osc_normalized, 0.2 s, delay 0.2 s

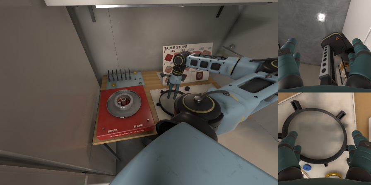R 221 -537 939, -2 4 -100, 50 -87 -4, 112, tips 19 -65 131, 19 65 131, -19 65 131, -19 -65 131. L 155 459 1133, -4 7 -100, 83 -55 -8, 112, tips 19 66 131, 19 -66 131, -19 -66 131, -19 66 131. Base. Head -50 47. Camera 101 -61 1395, 44 -52 -74, -76 -64 0

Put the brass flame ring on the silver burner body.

[-0.159, -0.125, -0.020, -0.005, -0.002, -0.007, -1.00, 0.000, 0.000, 0.000, 0.000, 0.000, 0.000, 0.000, 0.000, 0.000, 0.000, 0.000, 0.000, 0.000, 0.000, 0.000, 0.000, 0.000, 0.000, -1.00, 0.000, 0.000, 0.000, 0.000, 0.000, 0.000, 0.000, 0.000, 0.000, 0.000, 0.000, 0.000, 0.000, 0.000, 0.000, 0.000, 0.000]
